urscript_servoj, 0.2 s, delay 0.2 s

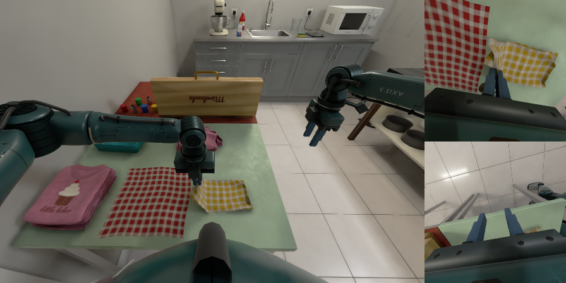R joints 98 51 -105 78 -83 83 -63, 534 -340 971, -1 1 -100, -100 1 1, 40. L joints 85 23 -101 101 83 -78 78, 416 48 889, 0 0 -100, -1 -100 0, 4. Torso joints 416. Base. Head 0 43. Camera 112 0 1349, 73 0 -68, 0 -100 0
servoj([1.7075, 0.8817, -1.8281, 1.3601, -1.4409, 1.4472, -1.1023]) # right
rq_move(163) # right
servoj([1.4854, 0.4005, -1.7697, 1.7614, 1.4458, -1.3588, 1.3697]) # left
rq_move(246) # left
set_torso([0.416])
set_base([0.000, 0.000, 0.0000])
set_head([-0.0013, 0.7517])

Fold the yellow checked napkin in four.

servoj([1.4897, 0.3352, -1.7486, 1.7233, 1.4612, -1.3801, 1.3929]) # left
rq_move(245) # left
set_base([0.000, 0.000, -0.0001])
